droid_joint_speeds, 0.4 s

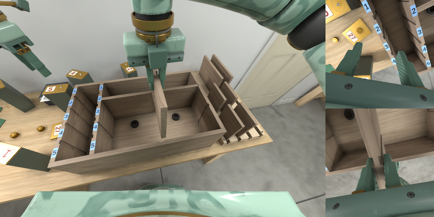R joints 112 10 -79 101 -118 125 38, 384 18 331, -1 0 -100, 20 -98 0, 15. L joints 123 67 -96 101 151 -131 55, 453 379 328, 0 -1 -100, -47 -88 1, 58. Torso joints 307. Base. Head 0 54. Camera 151 2 546, 58 0 -81, 0 -100 0

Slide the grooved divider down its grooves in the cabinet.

[-0.05, -0.02, 0.01, 0.00, -0.05, 0.01, 0.01, 1.00, -0.01, 0.00, 0.00, 0.00, -0.01, 0.00, -0.01, 0.48, 0.001, 0.000, 0.000, 0.000, 0.00, 0.00]
